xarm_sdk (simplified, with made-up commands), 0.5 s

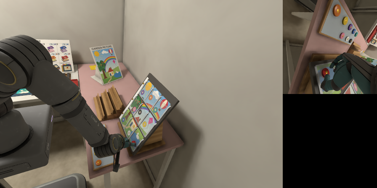R 505 -103 70, 88 0 -47, -27 82 -50, 12, tips 14 21 89, 15 56 89, 5 37 59. Base. Camera 333 -450 611, 39 73 -56, 91 -40 11
arm.set_servo_cartesian([505.1, -102.6, 70.4, -133.4, 46.5, -124.4])
arm.set_gripper_position(130)
arm.move_thumb(14.0, 21.1, 89.0)
arm.move_index(14.7, 55.5, 89.2)
arm.move_middle(5.2, 36.5, 59.4)
base.move(0.0, 0.0, 0.0)

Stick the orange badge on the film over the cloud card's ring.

arm.set_servo_cartesian([450.3, -102.9, 68.2, -153.1, 33.7, -137.2])
arm.set_gripper_position(196)
arm.move_thumb(13.7, 17.6, 90.6)
arm.move_index(13.3, 61.2, 91.1)
arm.move_middle(5.2, 36.6, 62.3)
base.move(-0.1, 0.0, 0.0)
